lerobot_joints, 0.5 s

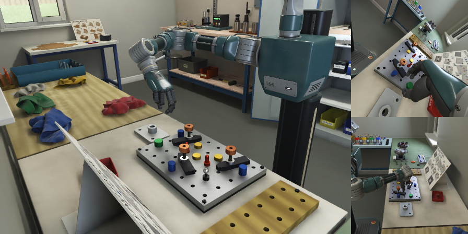R joints 108 68 -105 102 129 -72 -65, 464 -214 115, 2 0 -100, -5 100 0, 36, tips 15 21 125, 24 73 126, 6 72 125, -10 40 66, -22 39 60. Torso joints 595. Base. Camera 965 540 484, -54 -74 -41, -80 60 -4
{"j1.pos": 107.6, "j2.pos": 67.8, "j3.pos": -104.8, "j4.pos": 102.0, "j5.pos": 129.0, "j6.pos": -71.8, "j7.pos": -65.3, "grip.pos": 38, "thumb_x.pos": 14.7, "thumb_y.pos": 21.3, "thumb_z.pos": 124.5, "index_x.pos": 23.9, "index_y.pos": 72.5, "index_z.pos": 125.6, "middle_x.pos": 6.3, "middle_y.pos": 72.2, "middle_z.pos": 125.4, "ring_x.pos": -10.2, "ring_y.pos": 40.4, "ring_z.pos": 65.7, "little_x.pos": -21.6, "little_y.pos": 38.7, "little_z.pos": 59.5, "t1.pos": 595.0, "forward.pos": 0.0, "left.pos": 0.0, "turn_left.pos": 0.0}

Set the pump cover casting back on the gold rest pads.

{"j1.pos": 100.3, "j2.pos": 58.1, "j3.pos": -104.1, "j4.pos": 80.2, "j5.pos": 129.1, "j6.pos": -102.3, "j7.pos": -115.4, "grip.pos": 38, "thumb_x.pos": 14.6, "thumb_y.pos": 21.4, "thumb_z.pos": 124.5, "index_x.pos": 23.9, "index_y.pos": 72.6, "index_z.pos": 125.6, "middle_x.pos": 6.3, "middle_y.pos": 71.9, "middle_z.pos": 125.4, "ring_x.pos": -10.3, "ring_y.pos": 40.5, "ring_z.pos": 65.7, "little_x.pos": -21.4, "little_y.pos": 38.6, "little_z.pos": 59.6, "t1.pos": 594.3, "forward.pos": 0.0, "left.pos": 0.0, "turn_left.pos": 0.0}
